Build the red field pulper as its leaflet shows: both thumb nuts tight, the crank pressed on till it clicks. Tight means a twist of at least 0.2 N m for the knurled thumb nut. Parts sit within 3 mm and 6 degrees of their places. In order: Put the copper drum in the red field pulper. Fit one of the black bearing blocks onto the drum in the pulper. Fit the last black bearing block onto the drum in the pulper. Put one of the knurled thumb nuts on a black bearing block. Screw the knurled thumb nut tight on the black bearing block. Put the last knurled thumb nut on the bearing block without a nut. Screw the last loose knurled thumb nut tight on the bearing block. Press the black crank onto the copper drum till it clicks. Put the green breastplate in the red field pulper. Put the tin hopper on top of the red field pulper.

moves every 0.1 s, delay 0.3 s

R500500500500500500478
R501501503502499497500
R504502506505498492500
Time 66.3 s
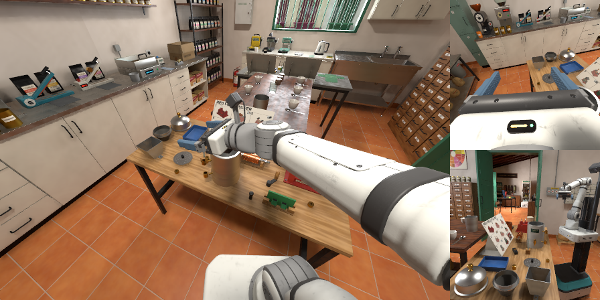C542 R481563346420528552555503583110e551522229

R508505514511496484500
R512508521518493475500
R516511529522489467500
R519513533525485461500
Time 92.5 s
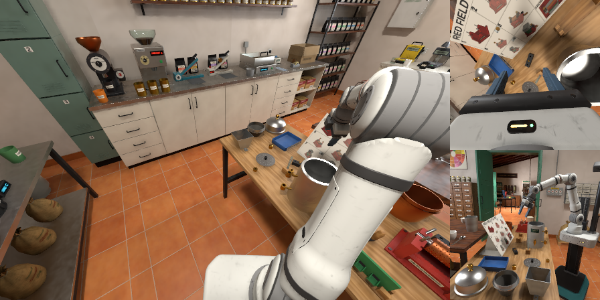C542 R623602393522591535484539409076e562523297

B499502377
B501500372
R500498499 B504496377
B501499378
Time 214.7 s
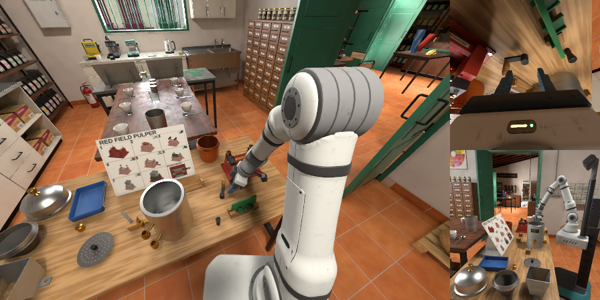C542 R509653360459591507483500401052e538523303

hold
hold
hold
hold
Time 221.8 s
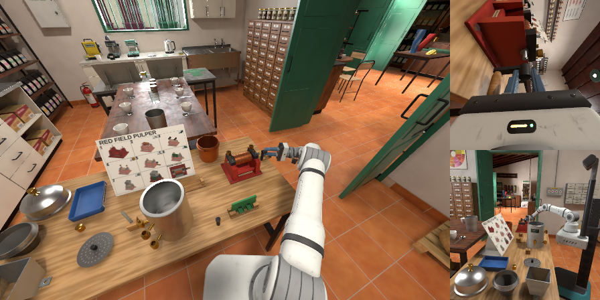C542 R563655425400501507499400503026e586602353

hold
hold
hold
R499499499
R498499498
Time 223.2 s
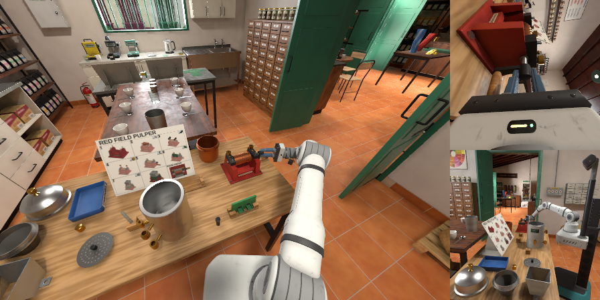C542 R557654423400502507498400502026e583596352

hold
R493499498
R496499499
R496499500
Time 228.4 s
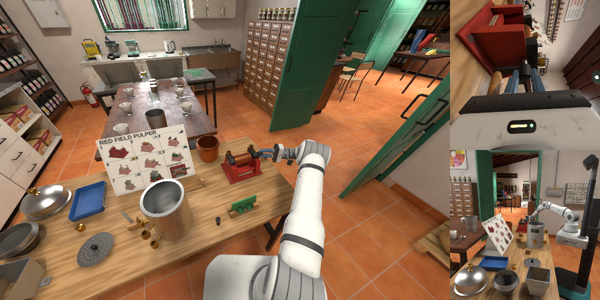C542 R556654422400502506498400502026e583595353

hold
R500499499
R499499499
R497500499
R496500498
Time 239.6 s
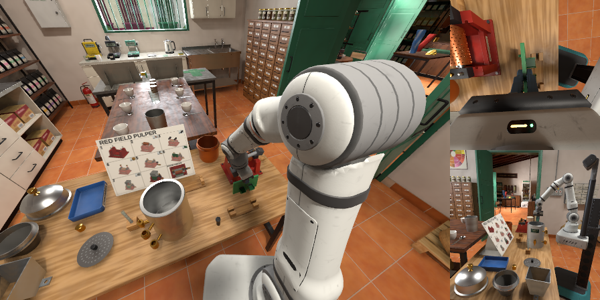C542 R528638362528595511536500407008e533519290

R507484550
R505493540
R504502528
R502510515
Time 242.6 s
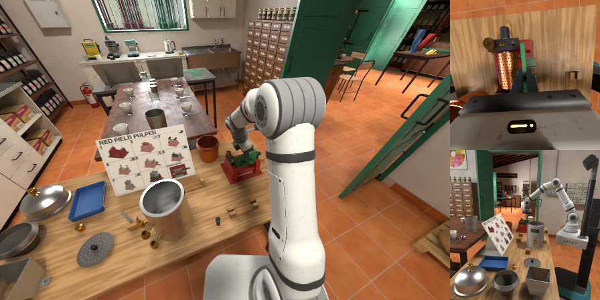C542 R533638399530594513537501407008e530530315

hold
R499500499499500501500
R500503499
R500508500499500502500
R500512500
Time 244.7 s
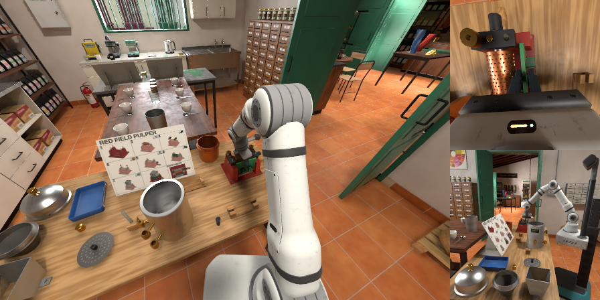C542 R533651399527596512537501407017e530535322

R498489499
R496479498501501501500
R494469498503502503500
R494458499506505506500
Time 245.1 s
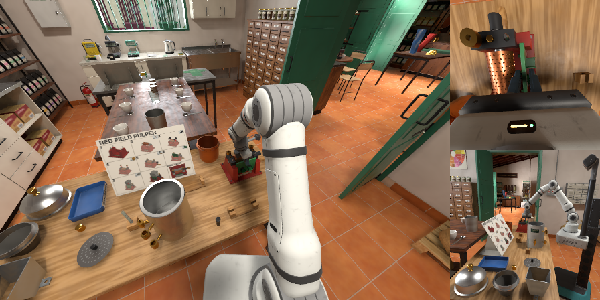C542 R533651399526596512537501407017e531535322

R495450500508507508500
R496445501510508510500
R496443502511510512500
R497442503511511514500
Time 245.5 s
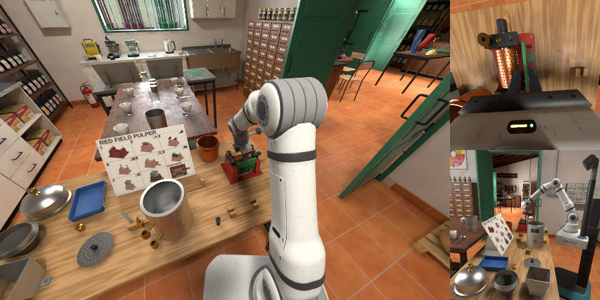C542 R531638398522596515533507406017e532529314

R498443503510510514500
R498449503509509513500
R498458502507507511500
R498471501505505508500
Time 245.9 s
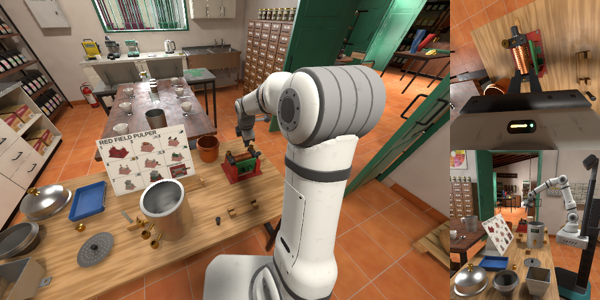C542 R529614399509595528517527405017e536521298

R499482501503503505500
R500491501
R500498500500501501500
R500500500
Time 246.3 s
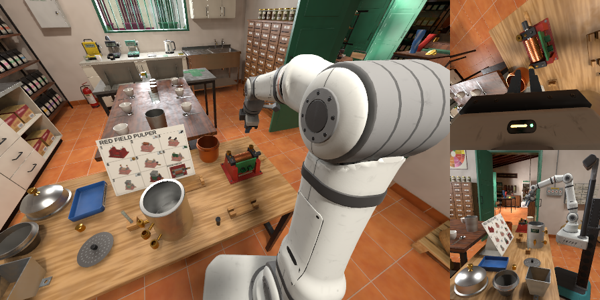C542 R529596400497592538502538408017e539518288

R500500500500500500500
B499500500
B492500500
B480500500
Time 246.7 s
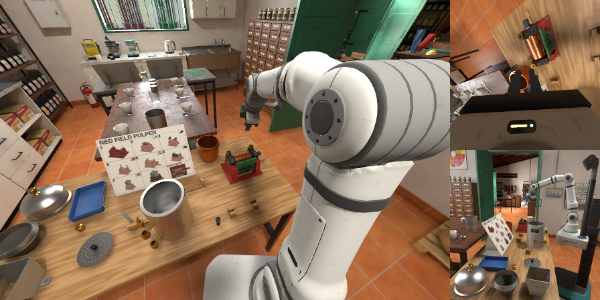C542 R529594400496592539499539408017e539518287

B469500500
B464500499
B467500499
B477500499
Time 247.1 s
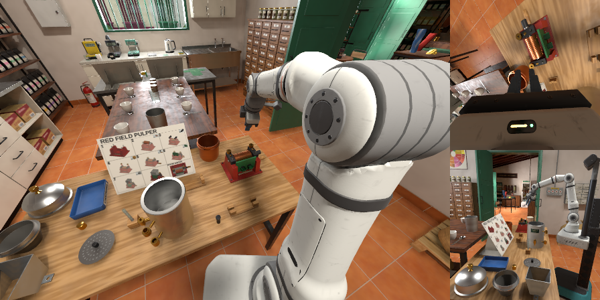C542 R529594400496592539500539408017e539518286

B490500500
B498500506
B502500518
R499499499 B504500535
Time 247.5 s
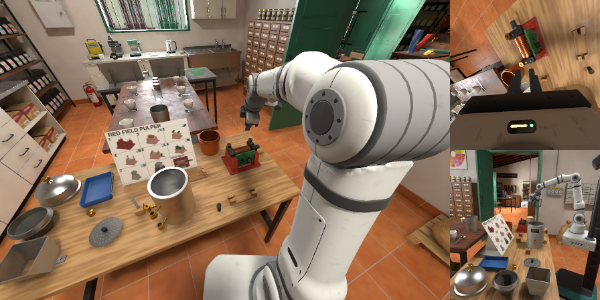C541 R529594400496592540500540408017e539518288

B506501552
R498501501 B508501567
R499500500 B510502580
R499500500 B512503591
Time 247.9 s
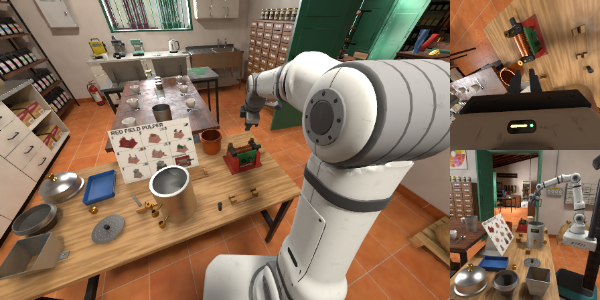C542 R529594400496592539500539408017e539518287

R498500500 B513504599
B513505606
R499500500500499500500 B514506609
B513507609
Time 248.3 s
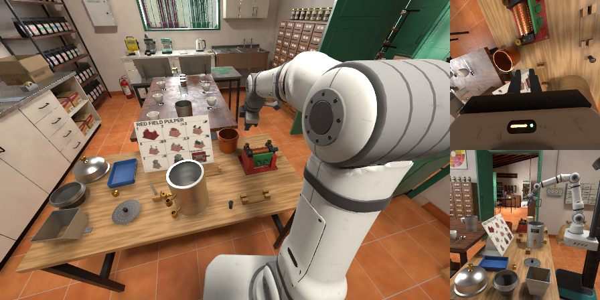C542 R528594400496592539500539408017e539518287

B512508603
B512512594
B511513577
R501501501 B506512568
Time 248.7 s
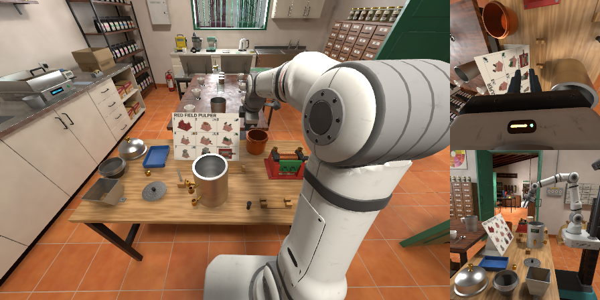C542 R528594400496592539501539408017e540518287

B506516556
R500500500 B505518540
R500501502500501500500 B503518532
R503499499 B502518520
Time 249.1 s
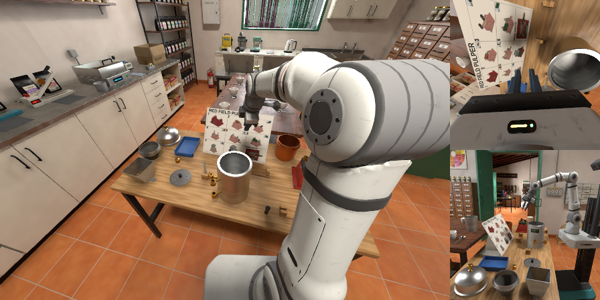C542 R528594400495592539501539408017e539518287

hold
hold
R501500500
hold
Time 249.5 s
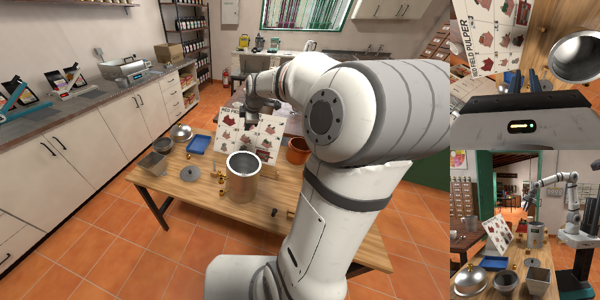C542 R528594400496592539500540408017e539518287

hold
hold
hold
R493502500500499500519 B500500500
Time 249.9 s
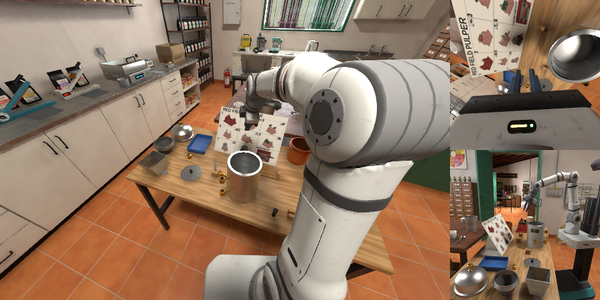C542 R528594400496592539500539408017e539518287

R485504500500497500500
R471508498500494500500
R460513501500491500500
R449517502500489499500
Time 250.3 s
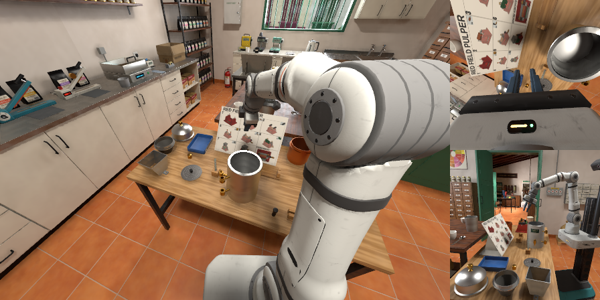C542 R526595400495592539501539408025e539518287

R443517500501487499500
R439518500501486500500
R439519501501486500500
R439518501501487500500
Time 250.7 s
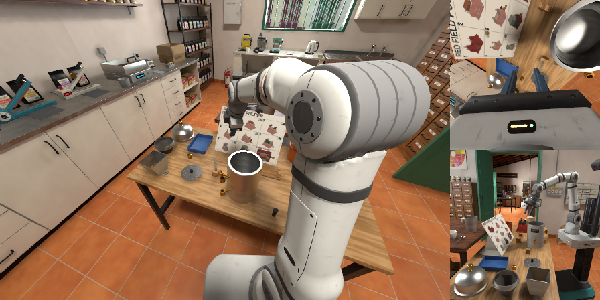C542 R508600400491592539514539409036e536519290

R438518500501487500500
R439518500502486499500
R440519500502486496500
R440519498503487492500
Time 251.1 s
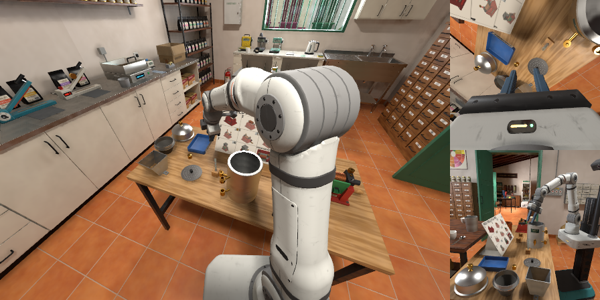C542 R482608400485592537531540414036e528522298

R441520497503487489500
R442520495502486486500
R443520495502486484500
R443520494502487483500
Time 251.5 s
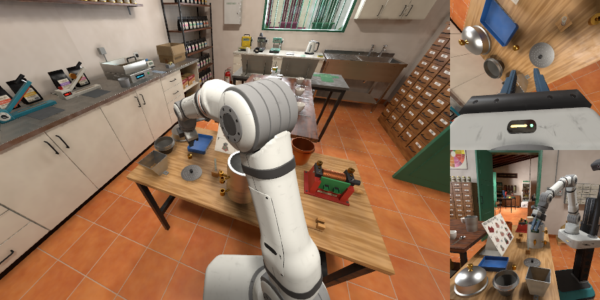C542 R456616400486592537551539423036e515528305

R443520494501487483500
R444520495500487483500
R446520496499487483500
R454522498499489485500
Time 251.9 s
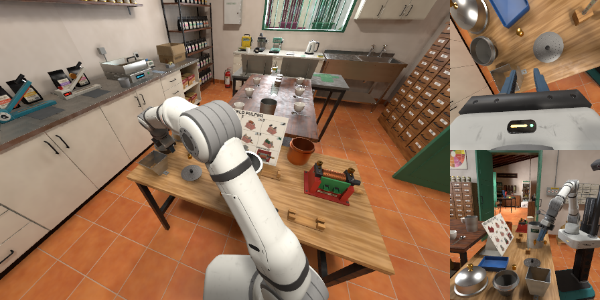C542 R432625398501593538573525436036e496540312

R465524500499491488500
R480524504499494493500
R491522506499497497500
R498516506500499499500
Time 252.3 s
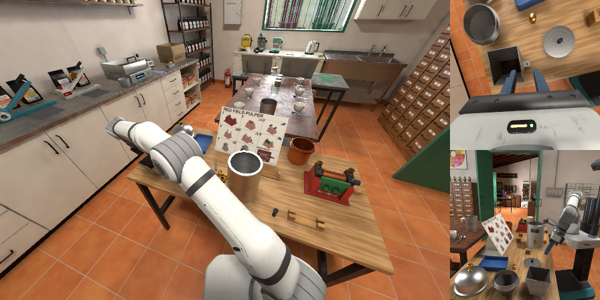C542 R411634396516591537586505450036e475562317

R500511504
R501505502
R501501501
hold
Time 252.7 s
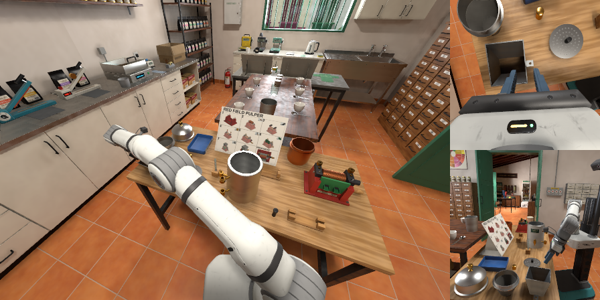C542 R407643398520591537589500454036e468576320

hold
hold
R501503501500499500500
R502508503
R504516506500499500500
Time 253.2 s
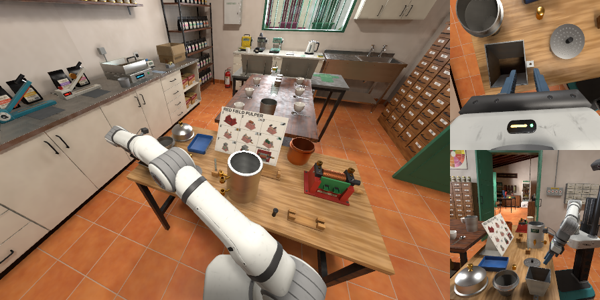C542 R407643399519591537589500454036e468576320

R506523508500499500500
R506527510
R506527511500499501500
R505524510
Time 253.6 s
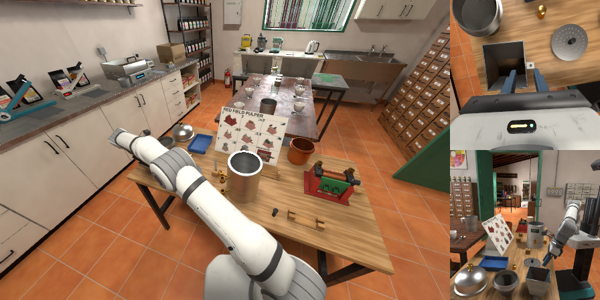C542 R409648401519591538589500455036e469577321

R504519508
R502511505
R502506503
hold
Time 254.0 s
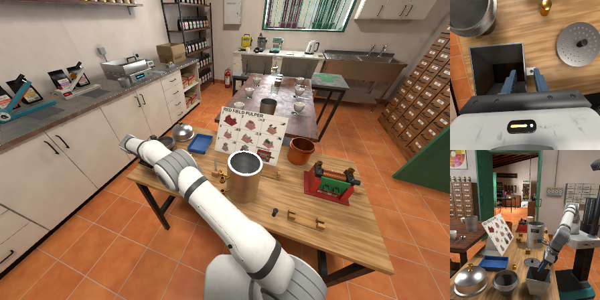C542 R411659405518591538590501456036e469582324

hold
R500500500
hold
hold
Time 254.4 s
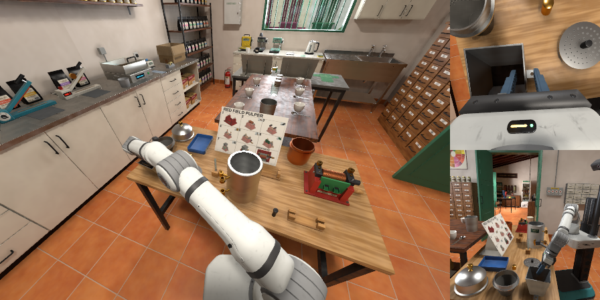C542 R412661406518591538590501456036e469584325

R500500500500500500464
hold
hold
R500499499
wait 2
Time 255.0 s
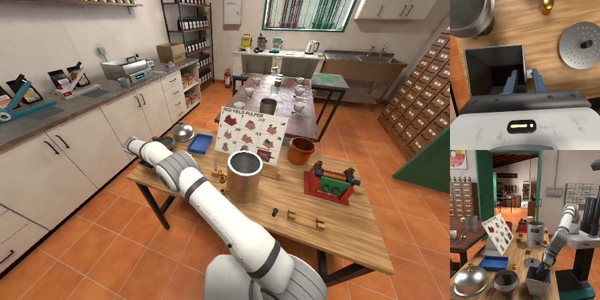C542 R411662406518591538590501456025e469584325

hold
hold
R500497500
R500491500
